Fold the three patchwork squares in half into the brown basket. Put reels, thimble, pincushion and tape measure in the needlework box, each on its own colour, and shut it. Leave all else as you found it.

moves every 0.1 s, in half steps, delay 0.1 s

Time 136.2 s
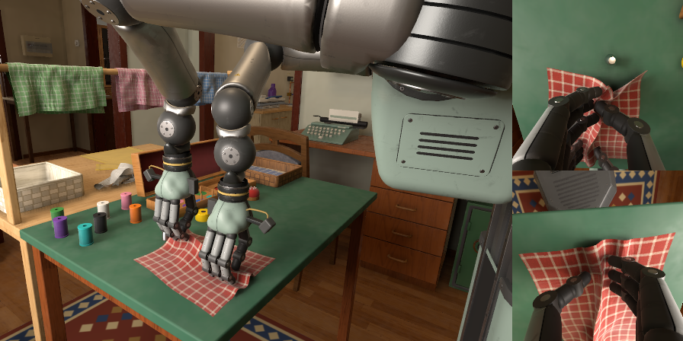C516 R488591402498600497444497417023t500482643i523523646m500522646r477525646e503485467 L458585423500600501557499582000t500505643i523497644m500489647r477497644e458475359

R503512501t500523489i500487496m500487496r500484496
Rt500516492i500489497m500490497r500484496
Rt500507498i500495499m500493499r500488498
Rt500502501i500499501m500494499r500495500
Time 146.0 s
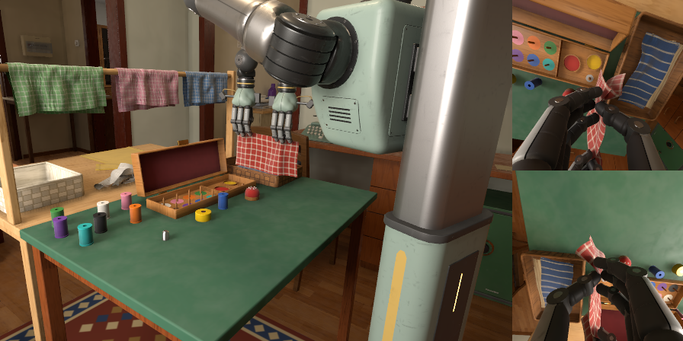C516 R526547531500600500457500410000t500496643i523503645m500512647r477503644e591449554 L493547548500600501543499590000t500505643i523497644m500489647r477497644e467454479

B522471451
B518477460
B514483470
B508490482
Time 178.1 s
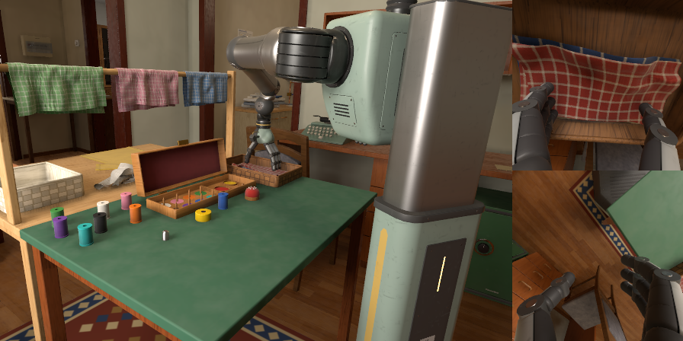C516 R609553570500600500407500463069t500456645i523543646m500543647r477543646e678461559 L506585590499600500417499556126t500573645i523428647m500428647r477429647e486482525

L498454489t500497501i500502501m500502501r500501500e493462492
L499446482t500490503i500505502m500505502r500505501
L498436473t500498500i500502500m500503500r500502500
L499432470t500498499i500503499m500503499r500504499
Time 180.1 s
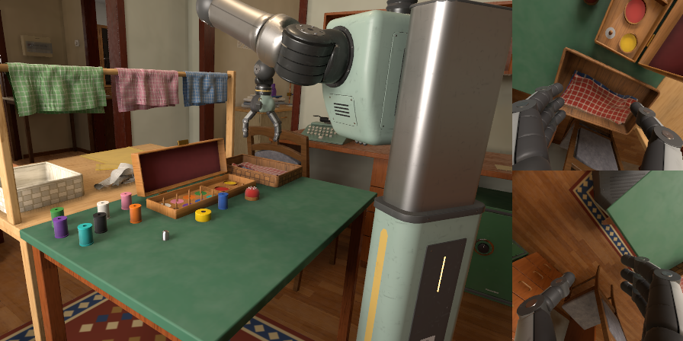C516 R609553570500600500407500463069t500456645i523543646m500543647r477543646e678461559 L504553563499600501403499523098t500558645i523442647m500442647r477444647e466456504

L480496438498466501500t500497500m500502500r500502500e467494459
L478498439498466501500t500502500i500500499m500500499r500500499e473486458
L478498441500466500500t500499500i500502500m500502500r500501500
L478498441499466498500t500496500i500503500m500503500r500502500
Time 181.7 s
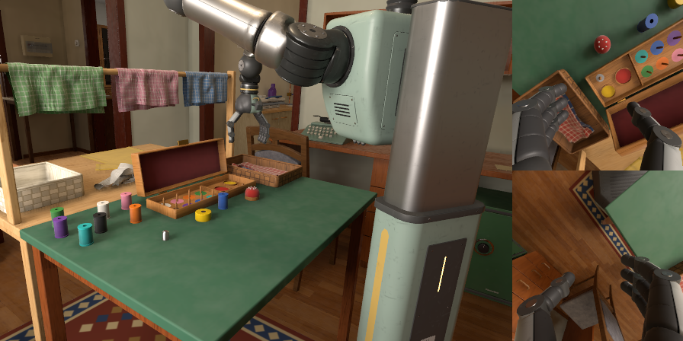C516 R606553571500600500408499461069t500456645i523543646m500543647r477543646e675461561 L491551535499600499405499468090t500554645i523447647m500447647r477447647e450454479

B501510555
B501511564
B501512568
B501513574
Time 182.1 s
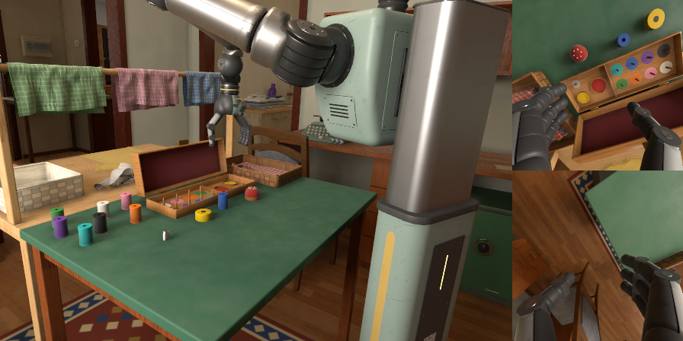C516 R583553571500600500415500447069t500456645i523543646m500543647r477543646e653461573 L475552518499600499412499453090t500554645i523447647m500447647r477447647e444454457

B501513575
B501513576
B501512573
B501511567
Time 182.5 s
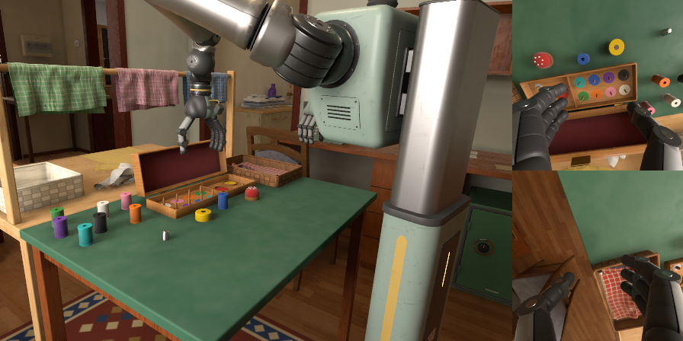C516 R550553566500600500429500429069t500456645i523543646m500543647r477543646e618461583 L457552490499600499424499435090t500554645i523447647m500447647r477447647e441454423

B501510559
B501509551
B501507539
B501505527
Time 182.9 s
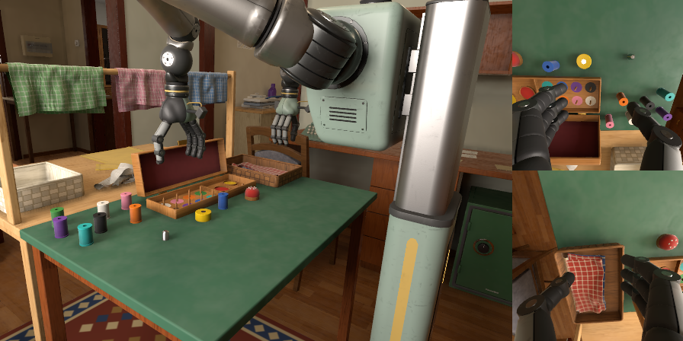C516 R526553556500600500443500418069t500456645i523543646m500543647r477543646e590461586 L448552464500600499438499422090t500555645i523447647m500447647r477447647e444454396

B500502513
hold
hold
hold
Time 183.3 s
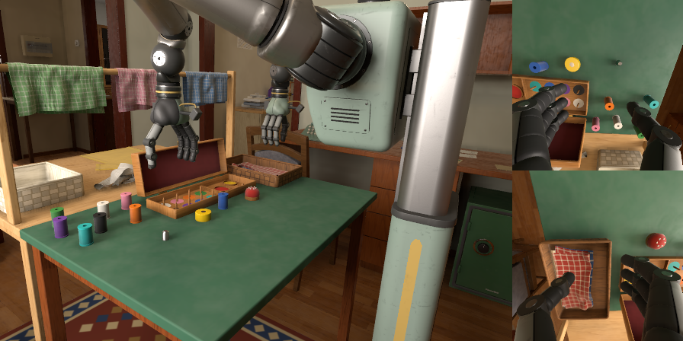C516 R519553553500600500448500415069t500456645i523543646m500543647r477543646e581461586 L446552457500600499442499419090t500555645i523447647m500447647r477447647e446454388

hold
hold
hold
hold
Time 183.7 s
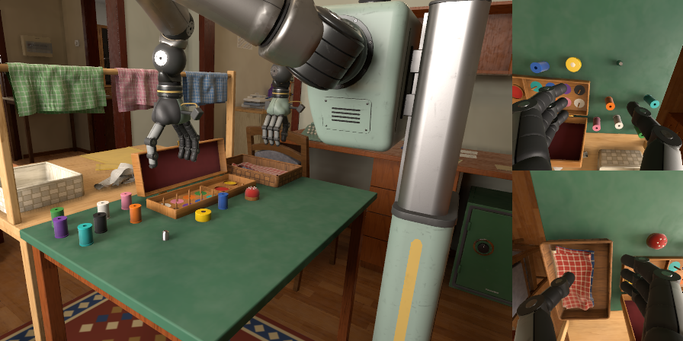C516 R519553553500600500447500415069t500456645i523543646m500543647r477543646e582461586 L447552457500600499442499419090t500555645i523447647m500447647r477447647e446454389

hold
L482502497t500498500i500502500m500502500r500501500
L458504495t500496500
L433510492502500499500t500486499i500507500m500507500r500506500
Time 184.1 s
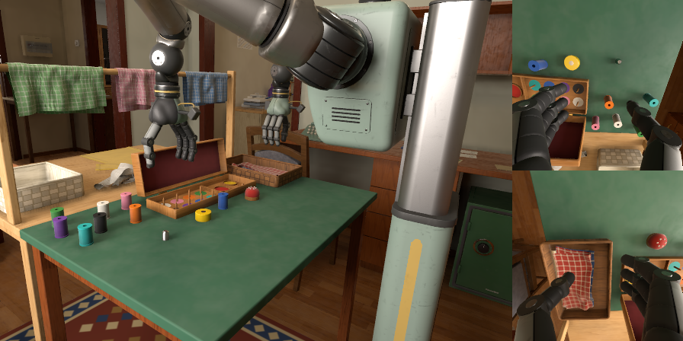C516 R520553553500600500447500415069t500456645i523543646m500543647r477543646e582461586 L444552457500600499442499419089t500554645i523447647m500448647r477447647e446454388

L417514492502502499500t500498500i500502500m500502500r500502500
L414518494t500499500i500504500m500504500r500504500
L418522499t500500499i500505500m500505500r500504500e493508520
L425524506t500499500e493508527
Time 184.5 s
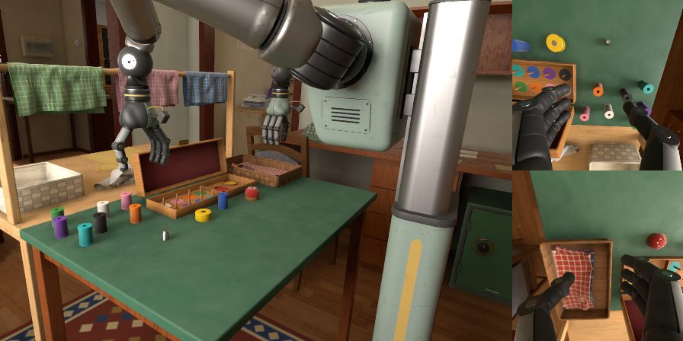C516 R519553553500600500447500415069t500456645i523543646m500543647r477543646e582461586 L426555456501600499441500419079t500549645i523452647m500452647r477451647e445458388

L430526511501500502500t500497500i500505500m500505500r500505500e490514536
L432534514t500494500i500505500m500505500r500504500e490518543
L432538518t500491500i500505500m500505500r500506500
L437544523t500491500i500505500m500505500e486540552
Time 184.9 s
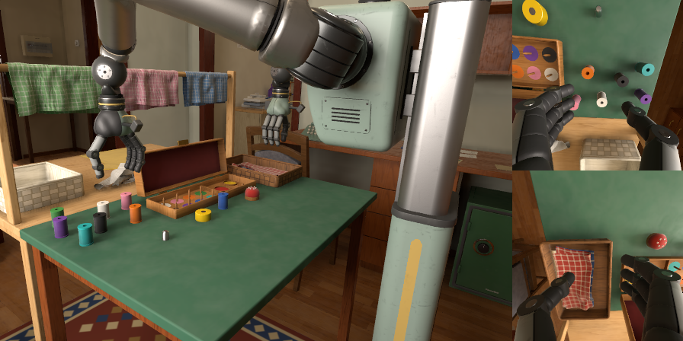C516 R519553553500600500447500415069t500456645i523543646m500543647r477543646e582462586 L408562459501600499441500419067t500543645i523459647m500459647r477457647e442462399

L445548520t500496500i500505500m500505500r500506500e486548547
L461550516t500495500i500505500m500505500r500505500
L476544511t500495500i500505500m500505500r500505500
L491534505t500495500i500505500m500505500r500505500
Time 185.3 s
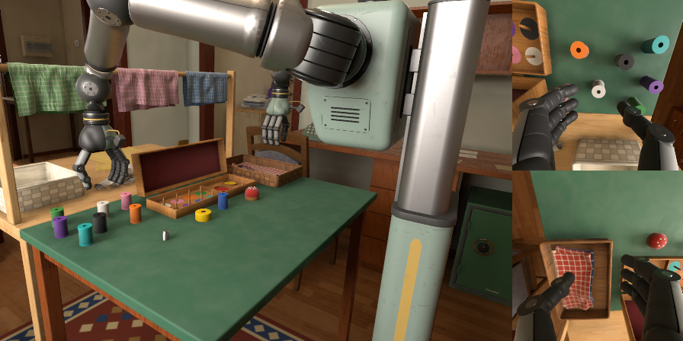C516 R519553553500600500447500415069t500456645i523543646m500543647r477543646e582461586 L399572462501600499441500419056t500538645i523464647m500464647r477463647e440470406

L497524499i500502500m500502500r500502500
L500512500t500487497i500507499m500507499r500507499
Lt500499500i500501500m500501500r500501500
Lr500501500
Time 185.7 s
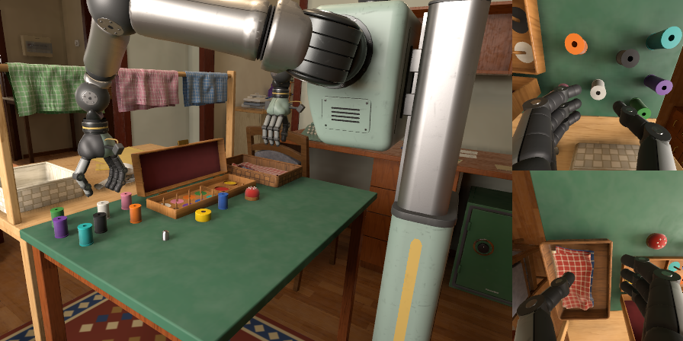C516 R520553553500600500447500415069t500456645i523543646m500543647r477543646e582461586 L398576463500600499441499419043t500530644i523469646m500469646r477468647e440473408

Li500499500
hold
hold
L504510495t500500499m500501500r500501500
L506522494t500499500i500501500m500502500r500502500
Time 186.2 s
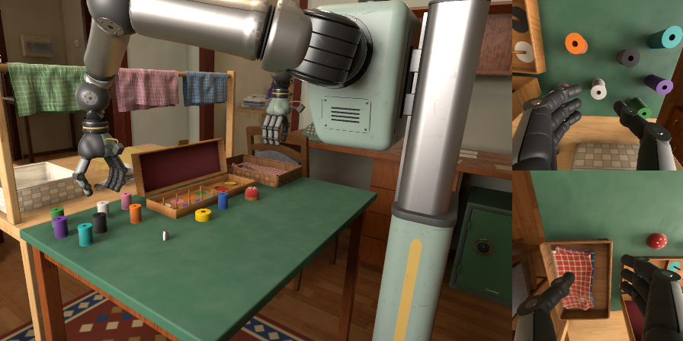C516 R519553553500600500447500415069t500456645i523543646m500543647r477543646e582461586 L398576463500600499441499419047t500533645i523468646m500468647r477468647e440473408

L506532494t500496500
L504536495t500499500
L502536496t500497500i500501500m500502500r500502500
L502530499t500492498i500505499m500505499r500505499
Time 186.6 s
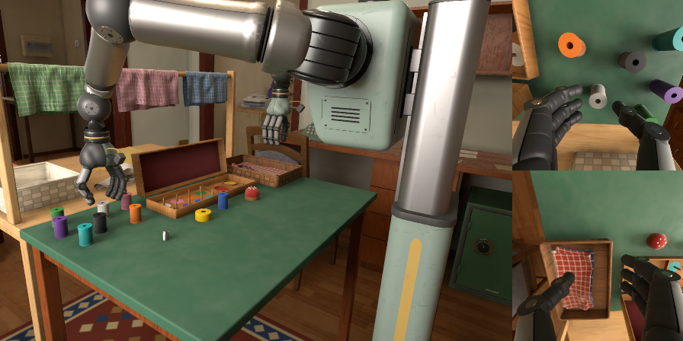C516 R519553553500600500447500415069t500456645i523543646m500543647r477543646e582461586 L399583462500600499441499419044t500531645i523469646m500470647r477470647e439476408

L502520499t500498500i500503500m500502500r500502500
L503512498t500495499m500503499r500503499
L502506499t500502501m500499501r500500501
Lm500499500
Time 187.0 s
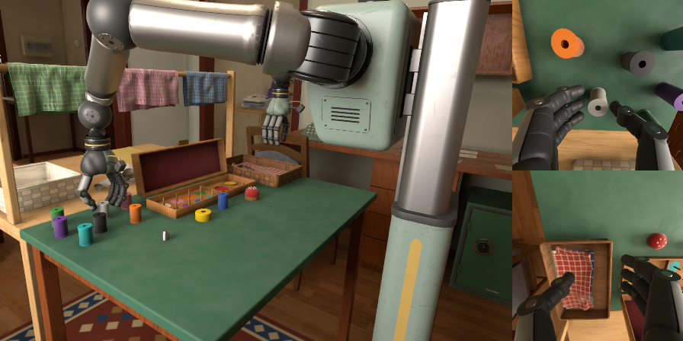C516 R519553553500600500447500415069t500456645i523543646m500543647r477543646e582461586 L399586462500600499441500419036t500527644i523472646m500473646r477473646e439479409

Lr500499500
hold
Lt500498500i500501500m500502500r500503500
Lt500496500i500504500m500505500r500504500
Li500504500r500504500
Lt500496499i500502500m500501500r500501500
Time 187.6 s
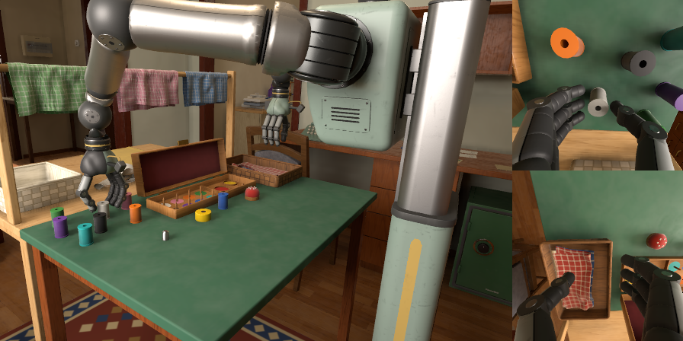C516 R519553553500600500447500415069t500456645i523543646m500543647r477543646e582461586 L399587462500600499441499419034t500527645i523474646m500475646r477475647e439479409

Lt500499500m500501500r500501500
Lt500496500i500503500m500504500r500504500
Lt500496500i500504500r500505500
Lt500496500i500504500m500504500r500505500
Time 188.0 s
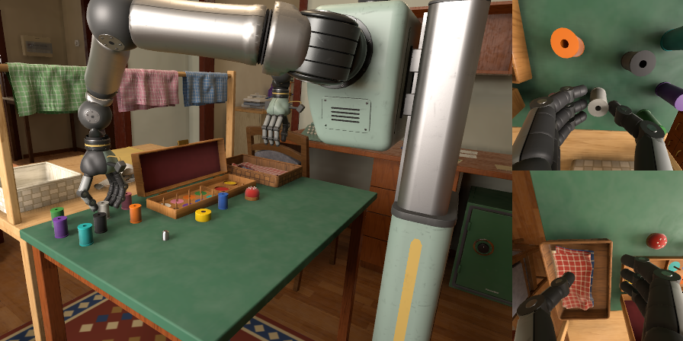C516 R519553553500600500447500415069t500456645i523543646m500543647r477543646e582461586 L399586462500600499441499419028t500523645i523477646m500478646r477478647e439479409

Lt500499500i500501500m500500501r500501500
Lt500497499m500502499r500501499
Lt500493498i500502500m500504499r500502499
Lt500490497i500504499m500506498r500504499
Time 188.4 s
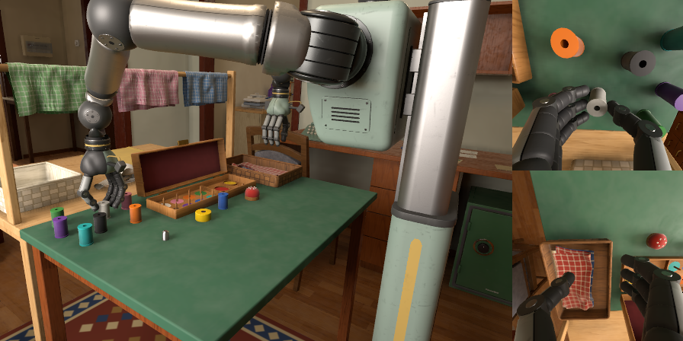C516 R519553553500600500447500415069t500456645i523543646m500543647r477543646e582461586 L399586462500600499441499419025t500522645i523479646m500478647r477481646e439479409

hold
Lt500492497i500504499m500509498r500504499
Lm500511497
Lt500493498
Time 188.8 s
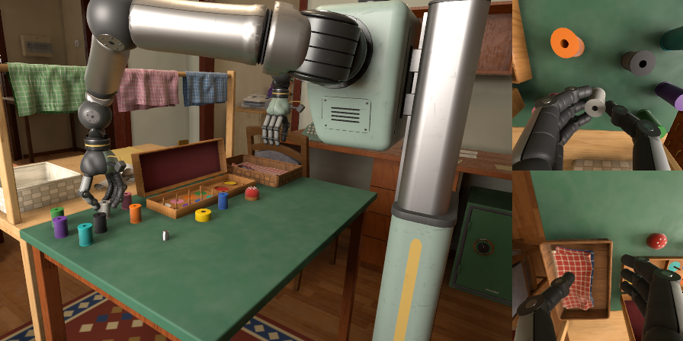C516 R519553553500600500447500415069t500456645i523543646m500543647r477543646e582461586 L399586462500600499441499419023t500518644i523484645m500477647r477485645e439479409

hold
L501500497t500494498
L501492497
L503484498t500495498m500510497
L503470498t500496499
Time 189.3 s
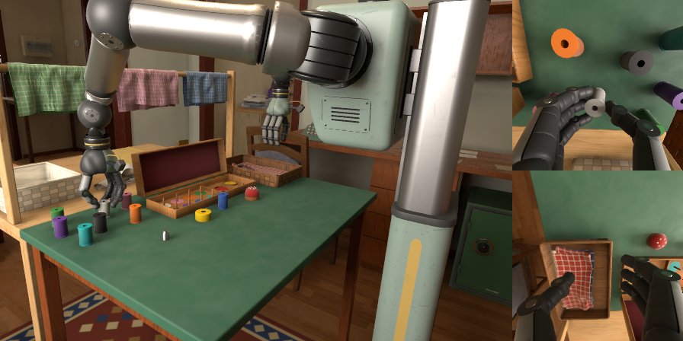C516 R519553553500600500447500415069t500456645i523543646m500543647r477543646e582461586 L399585462500600499441500419023t500518644i523484645m500477647r477486645e439479409

L503458498502500499500
L519446496507500496500
L535438493510500494500i500499501r500500501
L553450495509500495500
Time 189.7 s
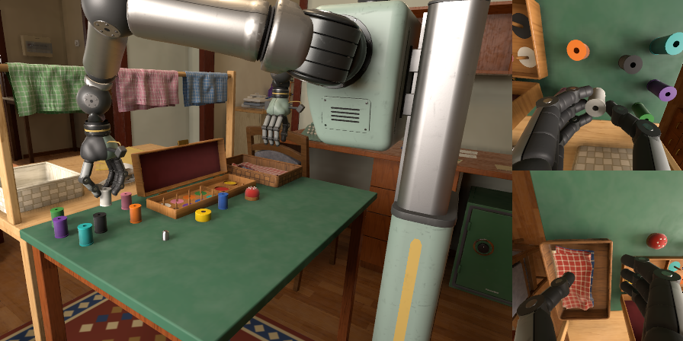C516 R519553553500600500447500415069t500456645i523543646m500543647r477543646e582461586 L402575462502600503441503419023t500519644i523484645m500478647r477486645e439474405

L568470502507502496500t500496499i500499500m500509498
L582488515m500507499r500499500
L587496531t500497500i500499500
L576500548t500498499m500506498r500498500
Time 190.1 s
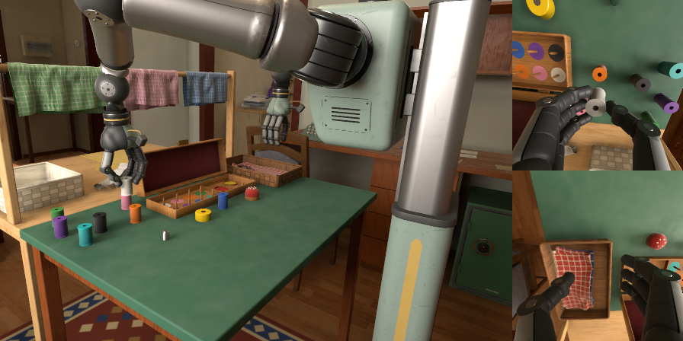C516 R519553553500600500447500415069t500456645i523543646m500543647r477543646e582461586 L417569464504600507440508420024t500519645i523483646m500478647r477485646e440471395

L558504561m500506498e499496554
L548510567t500499500i500498501e500496564
L541514564t500498499i500499500m500506498
L531516546t500495499i500501500m500507498r500501500
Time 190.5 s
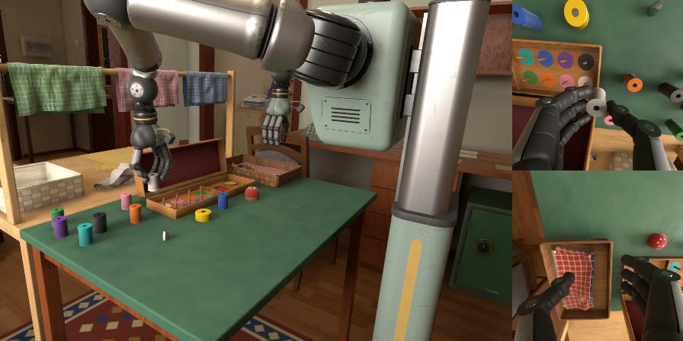C516 R519553553500600500447500415069t500456645i523543646m500543647r477543646e582461586 L429570478504600507440508420024t500521645i523482646m500478647r477484646e440470404

L520520527
L510520513t500493498
L505518504t500494498
L503512501t500496499i500499500m500506499
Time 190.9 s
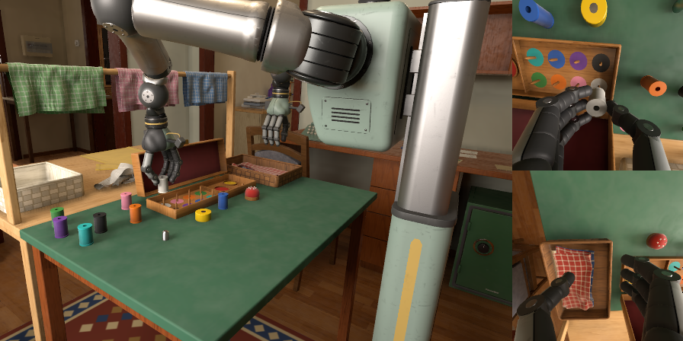C516 R520553553500600500447500415069t500456645i523543646m500543647r477543646e582461586 L433574484504600507440508420024t500520645i523483646m500478647r477485646e440473411

Lt500497499m500505499r500499500
Lt500498499
L501500497t500499499i500499500r500498500
Li500499500
L502502499498498501500t500496499m500507498r500500501
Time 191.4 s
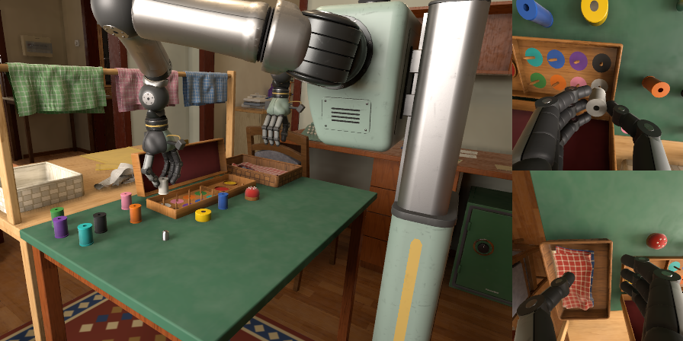C516 R520553553500600500447500415069t500456645i523543646m500543647r477543646e582461586 L433575484504600507440508420025t500521645i523482646m500478647r477483646e440474411

L500504500t500493499i500502500m500508498r500502500
L500508500497500502500t500490497i500503499m500509497r500504499
L502510499495500503500t500491497
L503512501495500503500t500494498m500508498r500501500
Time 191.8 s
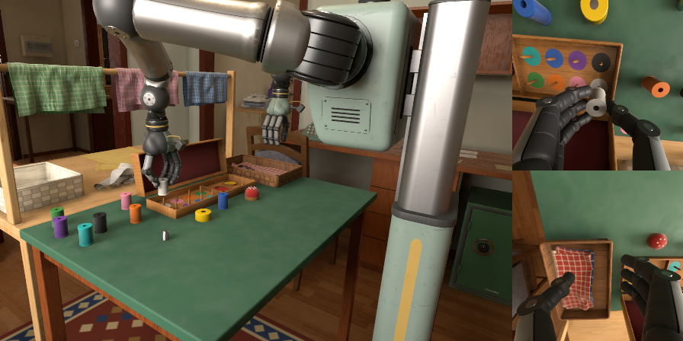C516 R519553553500600500447500415069t500456645i523543646m500543647r477543646e582461586 L433576484502600504441505419023t500519645i523484645m500478647r477486645e440474414

L502512499t500496499i500499500m500507498r500499500
L501512497498500501500t500498500i500498501r500498501
L501512497t500499500m500506499
L501514497i500498501m500505499r500498501
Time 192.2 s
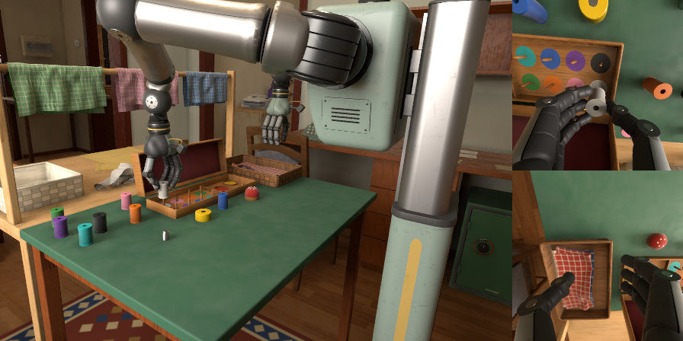C516 R520553553500600500447500415069t500456645i523543646m500543647r477543646e582461586 L433578484502600502441503419024t500520645i523483646m500478647r477485646e440475415

L501514497
L501514497t500498499
L502510499m500504499r500499500
L502506499i500499500
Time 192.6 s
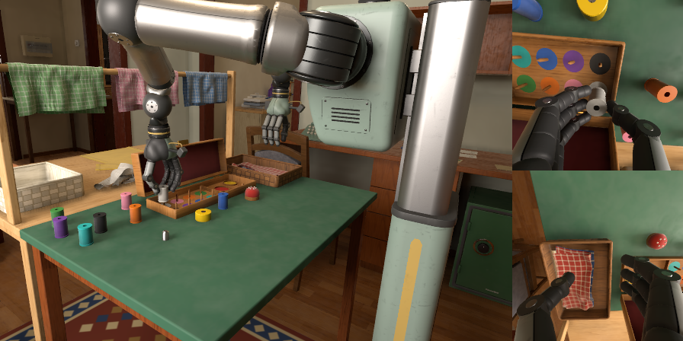C516 R520553553500600500447500415069t500456645i523543646m500543647r477543646e582461586 L433581484502600502441503419025t500521645i523482646m500478647r477484647e440477416

Lt500498500
hold
Lt500498499
hold
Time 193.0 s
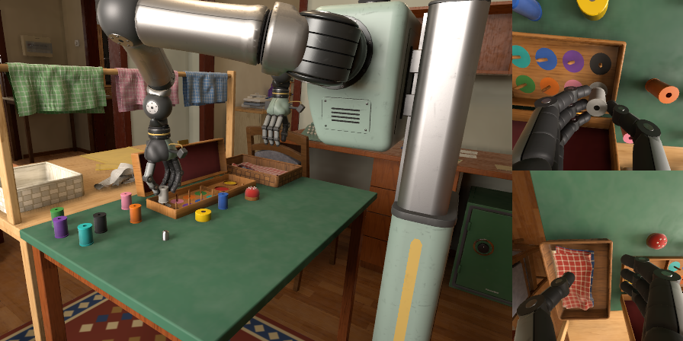C516 R520553553500600500447500415069t500456645i523543646m500543647r477543646e582461586 L433581484502600502441503419025t500521646i523481646m500478647r477483646e440477416

L501504497t500498499
L501508497
L501512497t500496499i500501500m500506499r500501500
L502512499t500495499
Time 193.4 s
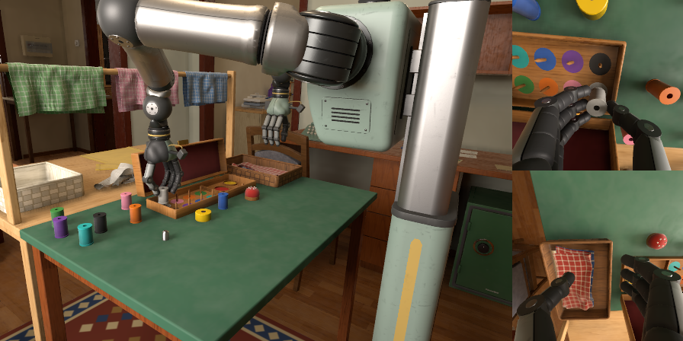C516 R520553553500600500447500415069t500456645i523543646m500543647r477543646e582461586 L433582484502600502441503419025t500521645i523481646m500478647r477483646e440477416

L503510498
L503510498t500496499
Lt500498499m500505498
L501504497r500499500
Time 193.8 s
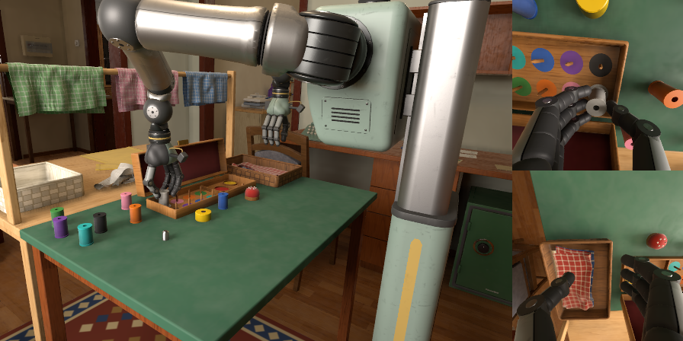C516 R520553553500600500447500415069t500456645i523543646m500543647r477543646e582461586 L433585484502600502441503419024t500520645i523482646m500478648r477484646e440479417

Li500499500
Lt500498500m500504499
Lt500498500m500503499
Lt500499500i500501500m500501500
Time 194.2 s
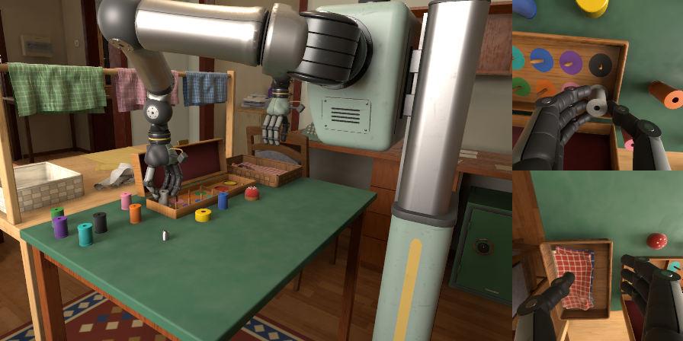C516 R520553553500600500447500415069t500456645i523543646m500543647r477543646e582461586 L433585484502600502441503419025t500521645i523481646m500479647r477483646e440479417

Lt500500499i500501500m500499500
Lt500501500i500499500
Lm500499500r500499500
Lt500502500i500498500m500499500r500498500
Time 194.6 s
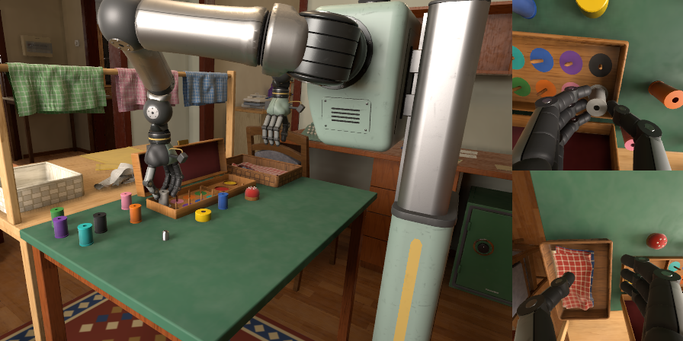C516 R520553553500600500447500415069t500456645i523543646m500543647r477543646e582461586 L433585484502600502441503419027t500522645i523481646m500477647r477483646e440479417

Lt500503500i500497500m500497500r500496500
Li500497500r500496500
Lm500500499r500496500
Lr500497500
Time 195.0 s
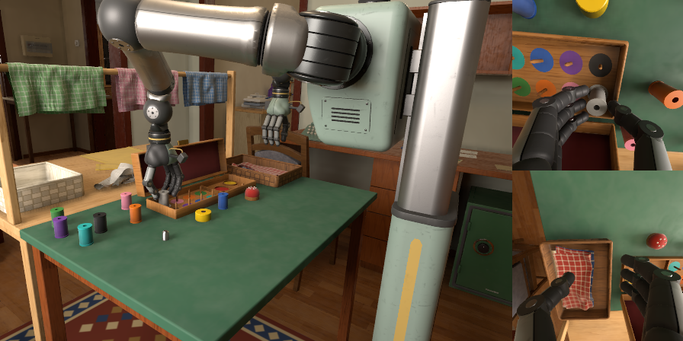C516 R520553553500600500447500415069t500456645i523543646m500543647r477543646e582461586 L433585484502600502441503419032t500524645i523478646m500475647r477479647e440479417

Li500499500
Lt500504500i500495500m500497500r500495500
Lt500505499i500495500m500496500r500495500
hold
Lt500502500i500498500m500498500
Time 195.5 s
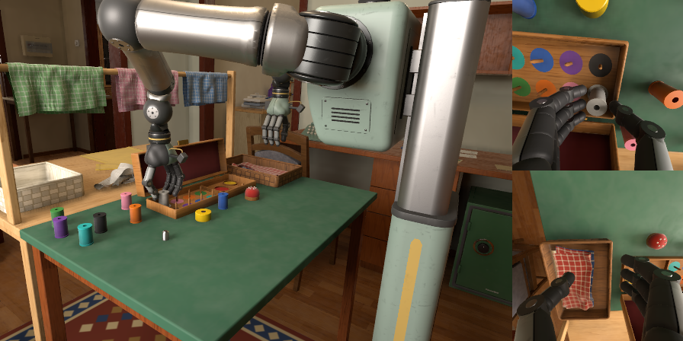C516 R520553553500600500447500415069t500456645i523543646m500543647r477543646e582461586 L433585484502600502441503419035t500527645i523474647m500474647r477474647e440479417

Lt500501500
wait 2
L502496499
L502490499t500501500i500499500m500499500r500499500
L501480497
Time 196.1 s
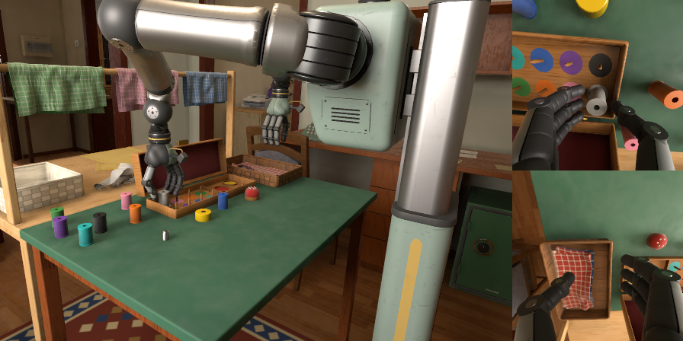C516 R519553553500600500447500415069t500456645i523543646m500543647r477543646e582461586 L433584484502600502441503419039t500529645i523472647m500472647r477472647e440479417

L501472497t500502500i500498500m500498500r500498500
L501464495498500501500t500503500i500497500m500497500r500497500
L502460492497500502500t500502500i500498500m500498500r500498500e504470500
L503464494497500502500t500503500i500497500m500497500r500497500e505470501
